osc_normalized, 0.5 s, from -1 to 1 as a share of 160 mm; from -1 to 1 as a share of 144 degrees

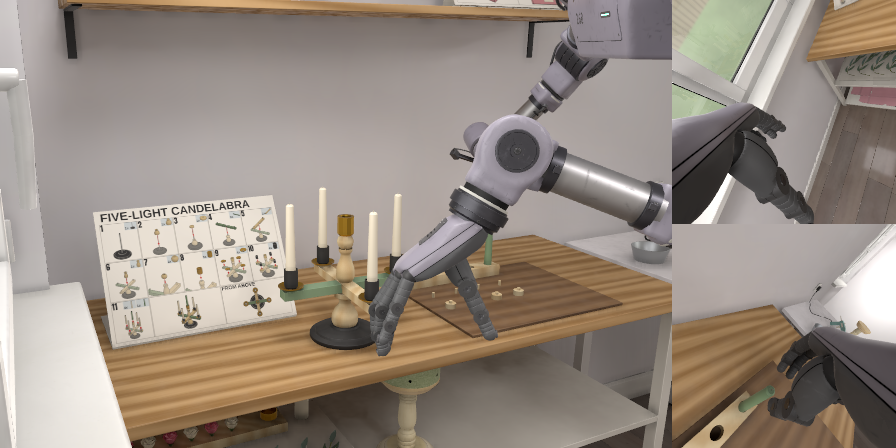R 81 -755 199, 1 0 -100, -65 -76 0, 36, tips 14 21 124, 23 73 125, 5 72 125, -11 40 66, -27 37 59. L 317 326 304, -15 17 -97, -99 4 16, 96, tips 15 12 123, 26 -105 124, 5 -106 125, -16 -106 122, -40 -102 103. Base. Camera 384 1024 618, 7 -96 -26, -100 -7 0

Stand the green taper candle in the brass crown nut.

[0.006, -0.008, -0.276, 0.000, 0.003, 0.000, 0.47, 0.003, 0.046, 0.000, 0.000, -0.035, 0.000, 0.000, -0.043, 0.000, 0.000, 0.000, 0.000, 0.000, 0.000, 0.000, 0.000, 0.000, 0.000, 0.000, 0.000, 0.000, -1.00, 0.000, 0.000, 0.000, 0.000, 0.000, 0.000, 0.000, 0.000, 0.000, 0.000, 0.000, 0.000, 0.000, 0.000, 0.000, 0.000, 0.000, 0.000]
